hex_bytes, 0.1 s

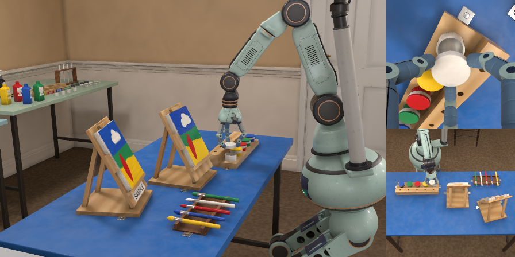R 141 519 1754, 1 100 1, -93 0 37, 47, tips 0 -31 146, 27 16 146, -28 16 146. Base. Camera 608, 0 25 97, 100 1 0

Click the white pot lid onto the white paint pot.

8337FE8808B886D803C58800800800800800800800800800800800800
